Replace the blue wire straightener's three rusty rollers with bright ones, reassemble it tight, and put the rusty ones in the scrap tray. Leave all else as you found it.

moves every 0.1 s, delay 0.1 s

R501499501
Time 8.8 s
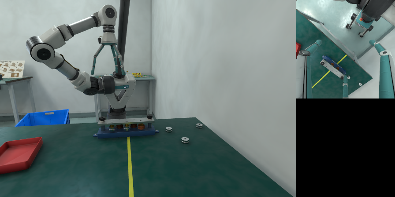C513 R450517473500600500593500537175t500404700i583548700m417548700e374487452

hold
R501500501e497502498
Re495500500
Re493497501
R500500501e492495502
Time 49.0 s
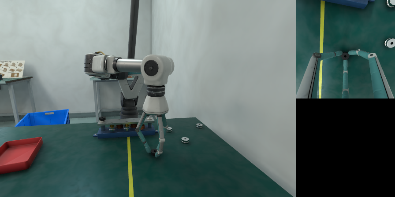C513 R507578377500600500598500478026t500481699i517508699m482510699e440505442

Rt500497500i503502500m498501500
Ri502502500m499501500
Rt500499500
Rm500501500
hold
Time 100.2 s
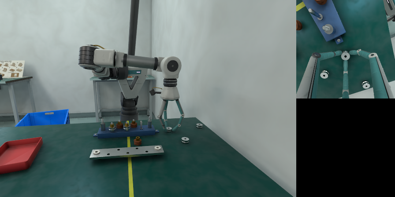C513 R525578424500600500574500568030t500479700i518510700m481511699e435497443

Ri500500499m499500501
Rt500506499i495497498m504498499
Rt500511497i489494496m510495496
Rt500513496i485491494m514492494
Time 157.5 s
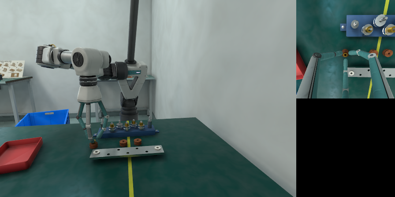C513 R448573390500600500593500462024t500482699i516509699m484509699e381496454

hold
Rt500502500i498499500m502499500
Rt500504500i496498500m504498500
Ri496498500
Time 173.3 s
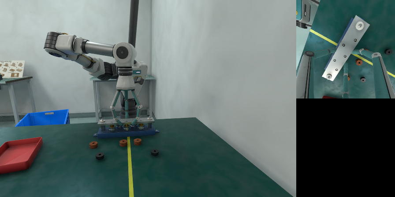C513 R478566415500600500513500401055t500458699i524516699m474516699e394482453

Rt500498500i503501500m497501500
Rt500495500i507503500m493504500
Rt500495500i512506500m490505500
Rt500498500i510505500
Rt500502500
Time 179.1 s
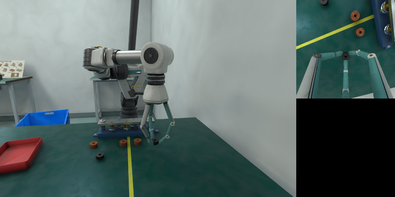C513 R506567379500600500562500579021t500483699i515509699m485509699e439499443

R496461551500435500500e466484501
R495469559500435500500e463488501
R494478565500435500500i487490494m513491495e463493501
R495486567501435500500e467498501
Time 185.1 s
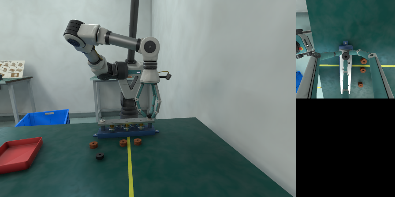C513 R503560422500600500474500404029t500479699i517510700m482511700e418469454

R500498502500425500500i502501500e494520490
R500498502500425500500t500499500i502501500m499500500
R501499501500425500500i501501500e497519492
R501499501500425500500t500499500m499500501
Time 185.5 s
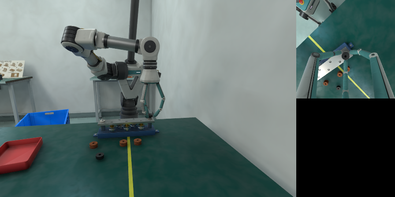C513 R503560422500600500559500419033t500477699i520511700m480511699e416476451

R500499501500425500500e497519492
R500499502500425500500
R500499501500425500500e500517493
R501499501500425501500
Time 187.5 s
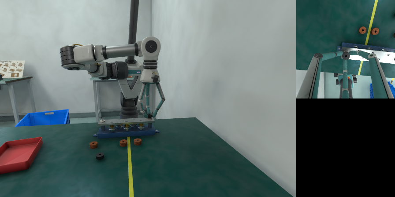C513 R503560422500600500404500527024t500483700i516511700m483508700e414497443

R500499502500504500500t500516494i477486491m525488491
R501499501499525500500t500517494i477486490m525489490
R501498501499549500500t500516494m524490491e499495501
R500498501499566500500
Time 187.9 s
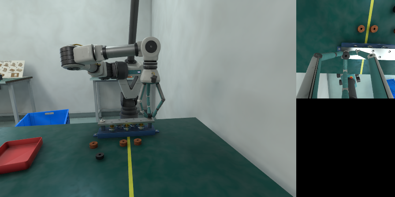C513 R503560422500600500409500542021t500484699i515509700m485507700e414497443

R500498501500573500500e499489503
R500498501500575500500i476488491m522489491
R500498501500575500500e500490503
R500499502500575500500
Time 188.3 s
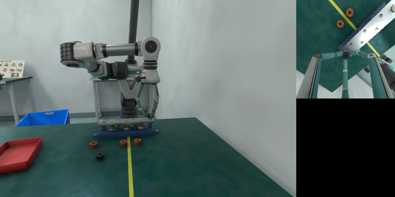C513 R503560422500600500472500596021t500484699i516509700m485507700e414494444

R500499502500575500500e501489503
R500498502500575500500
R500498502500575501500e502487504
R501498503500575501500
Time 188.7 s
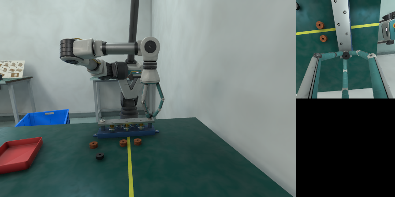C513 R503560421500600500557500582021t500484699i515509700m485507700e413490445

R501498503500576501500e502486505
R501498503499576500500i476488490
R501498503499575500500e502484506
R501498503500575500500
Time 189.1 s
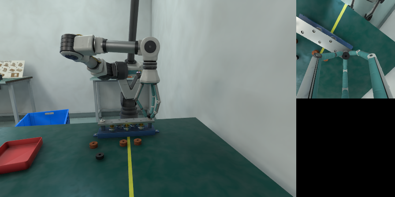C513 R503560422500600500600500506021t500484699i515509700m485506700e414485447

R502498502500575500500e505484506
R502498502500575500500
R502498502500575500500e505483508
R502499502500575500500
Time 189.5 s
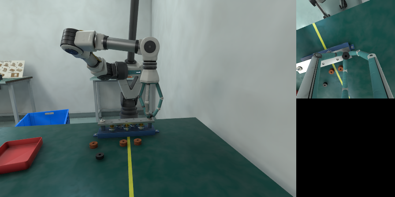C513 R502560422500600500567500426021t500484699i515510700m485506700e415479449

R502498502499576500500i477488491m524491491
R502498502499576500500e507484508
R502498501499575500500e509481510
R502498501500575500500
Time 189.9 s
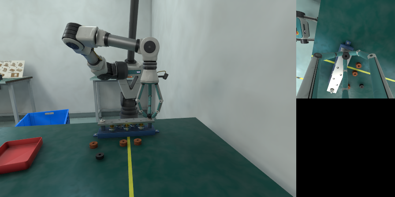C513 R502560422500600500495500400020t500484699i515510700m485507700e417473452

R502498501500575500500e511481511
R502498501500575500500
R501498501499567500500t500511497i482491494m518493494e513481512
R501498500499526500500t500504499i494497498m506497498
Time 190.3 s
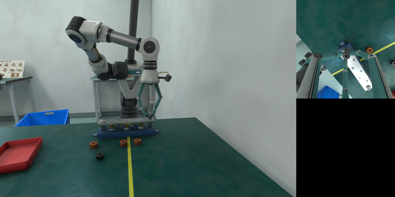C513 R503560422500600500413500450020t500485698i515510700m485507700e420465457

R501498500500478500500t500499500i500500499m499500500
R500499500500443500500t500498500i501500500m499500500e491520487
R500499501500429499500t500498500i502500500m500501500
R500498502500426499500t500498500m500502500e491523486
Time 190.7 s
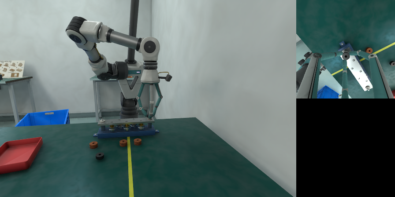C513 R503560422500600500427500432025t500482699i516511700m482508700e420466456

R500499502500425500500t500495500i504502500m496503499
R500499501500425500500m496504499e494522488
R500499501500425500500i503500499m498503499
R500499501500425500500e496521489
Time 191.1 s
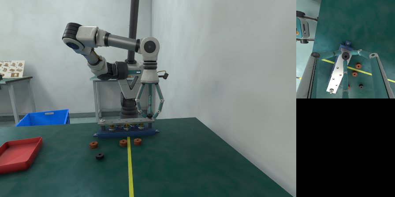C513 R503560422500600500507500400034t500477699i520513700m478511699e417473452

R501499501500425500500m501500500
R501499501500425500500e498520491
R501499501500425500500
R500498502500425500500e498517493
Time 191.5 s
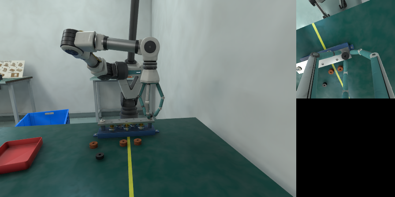C513 R503560422500600500575500434035t500477699i521512699m479512699e415479449

R500499502500425500500
R500499501500425500500e498516494
R500499501500425500500
R501499501500425500500e500514495
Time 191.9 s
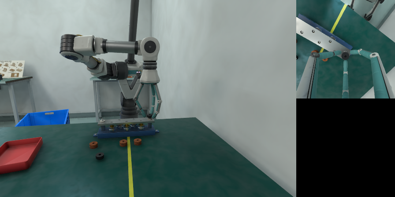C513 R503560422500600500598500518035t500477699i521512699m479512699e414485447

R501499502500424500500
R501498501499424500500
R500499501499425500500e501515495
R500499501500425500500
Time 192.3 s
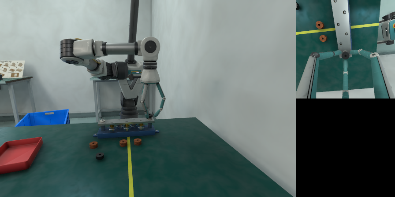C513 R503560422500600500537500593035t500477699i521512699m479512699e414490445

R500499502500425500500e501513496
R501498502500425500500
R501499502500425500500t500501500i498499500m502499500e501512497
R501499501500425500500t500504500i496498500m504498500
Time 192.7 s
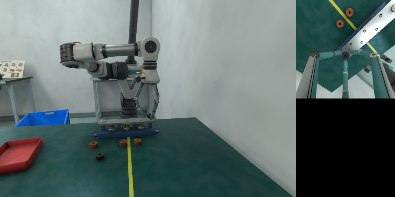C513 R503560422500600500451500587034t500477699i521512699m479512699e414494444

R501499501500429500500e502511497
R500499501500449500500t500504500i496498500m504498500
Rt500504500i496498500m504498500
Ri501500500m500501500
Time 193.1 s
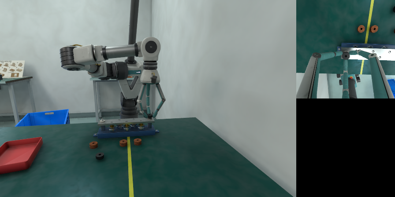C513 R503560422500600500405500531025t500482699i517510699m483509699e414498443

Rt500499500i500499500m501500500
Rt500505498i492494497m509496497
Rt500511496i483490494m517490494
R501499501500513500500t500516494i479487491m521488491
R501499501500537500500t500515495i480488492m520488492e500496501
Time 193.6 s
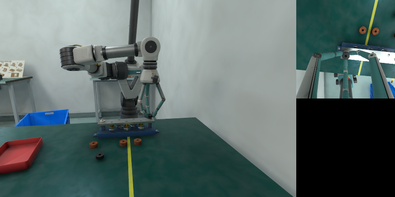C513 R503560422500600500404500527023t500483699i516510699m484509699e414498443

R501499501499558500500
R501498501499570500500e499489503
R500498501499574500500m519487492
R501498501500575500500m518487492e500490503
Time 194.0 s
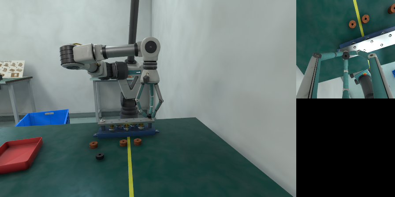C513 R503560422500600500433500574021t500484698i515509699m486509699e414496444

R500499502500576500500
R501498502500576500500e501489503
R501499502500575500500
R501498502500575500500e501487504
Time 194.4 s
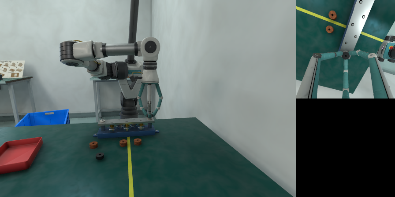C513 R503560422500600500516500599021t500483698i515509699m486509699e413492445

R500498502500575500500
R500498502500575500500e501488504
R501499502500575500500
R501498502500576500500e505485505
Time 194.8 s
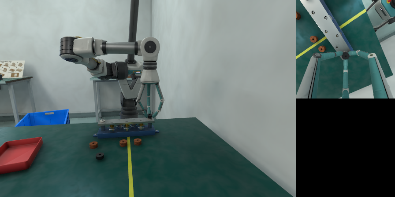C513 R503560422500600500587500549021t500483698i514509699m485508699e414487446

R501499502500576500500
R501498502500576500500e503484506
R501498502500575500500
R501499502500575500500e506484506
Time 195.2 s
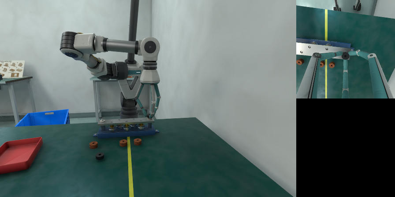C513 R503560422500600500593500462021t500483698i514509699m485508699e415481448

R501498502500575500500
R501498502500575500500m519487492e505485507
R501499502500575500500
R501498502500575500500e509483508
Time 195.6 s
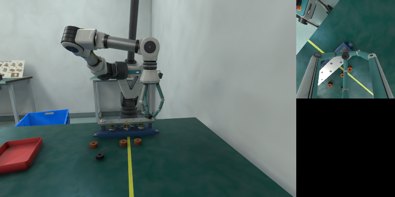C513 R503560422500600500529500404021t500483698i514509699m485508699e416476451

R501498502500576500500
R501498502499576500500i483487492e510480511
R501499502499575500500
R501499502500575500500e513479513
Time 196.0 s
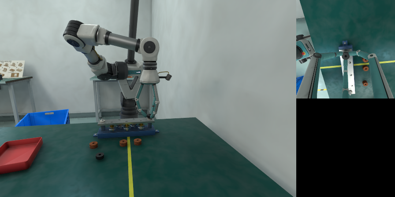C513 R503560422500600500443500418021t500483698i514509699m485508699e418469454

R501498501500549500500t500507498i491493497m509493497
R501498501500501500500t500499500i499500500m500499500
R501498501500458500500t500499500i500501500m499500500
R501499501500434500500t500498500m499500500e490524485
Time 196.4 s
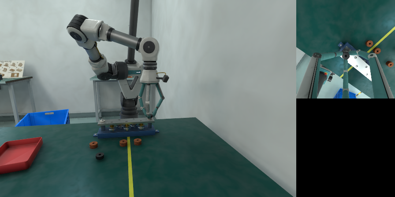C513 R503560422500600500407500464023t500483698i516510699m484509699e421463458

R501499501500427500500t500498500i501499500m499501500
R501499501500425500500t500497500i502500500m498502500e492523487
R500499501500425500500t500498500
R500499501500425500500m499502499e495521489
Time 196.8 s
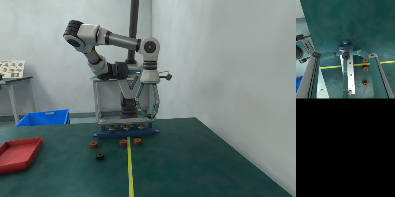C513 R503560422500600500463500407028t500480698i517511699m481510700e418471453

R500499501500425500500t500499501i502500500m499501500
R501499501500425500500t500498501i502500500m499501500e495521491
R500498501500425500500i502500500
R500498502500425500500t500499500m499500500e497519492
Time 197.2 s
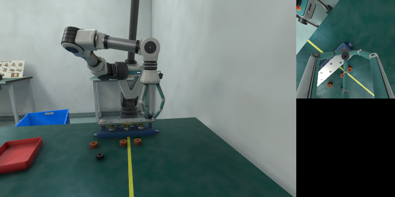C513 R503561422500600500549500413032t500478699i519512699m480512699e415478450

R500500502500424500500t500499500i501500500e497517493
R501500501500424500500
R501499501500425500500e499518493
R500498501500425500500
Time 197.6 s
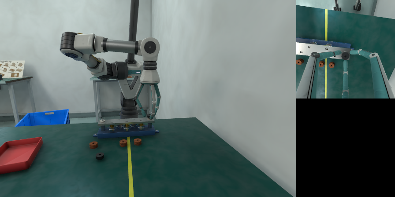C513 R503561422500600500596500473034t500477699i520512700m479512699e414483448

R500499501500425500500e500517494
R500499501500425500500
R501498501500425500500e501512496
R501499502500425500500
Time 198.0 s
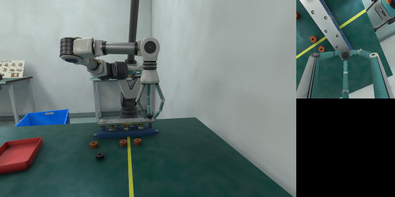C513 R503560422500600500581499559034t500477699i520512700m479512699e413489446

R501499501500425500500e501513496
R500499502499425500500
R500498501499425500500e501514496
R500499502500424500500e501514496
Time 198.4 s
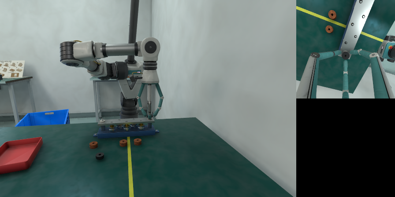C513 R503560422500600501505499600034t500477699i520512700m479512699e414493444

R501499501500424500500t500504500i496498500m504498500
R501499501500425500500e501511497
R500499501500438500500t500504500i496498500m504498500
R500498501500462500500t500504500i496497500m504498500
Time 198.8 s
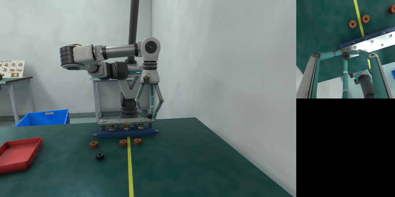C513 R503560422500600500418500557028t500480699i518510700m482510699e414497443

Rt500504500i496497500m504498500
R501499501t500501500i500499500m500501500
Rt500505498i492494497m508496497
Rt500512496i485490494m516491494
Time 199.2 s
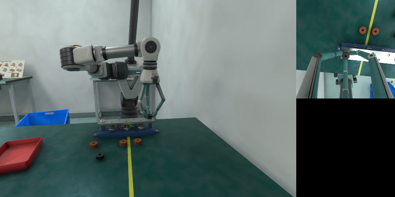C513 R503560422500600500404500527024t500482700i516510700m483509700e414498443

Rt500516494i479486490m521488491
hold
R501498502500513500500t500510497i487489494m513492495
R501498502499537500500i487489495e499497501
R501498502499559500500m513491495e499493502
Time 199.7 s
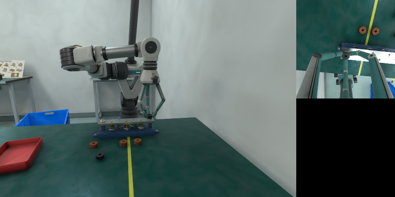C513 R503561422500600500405500530021t500484699i515510699m486509699e414498443

R501498501499570500500i485491494m512490495
R500499501500574500500e500489503
R500499501500575500500
R500498501500576500500e500489503
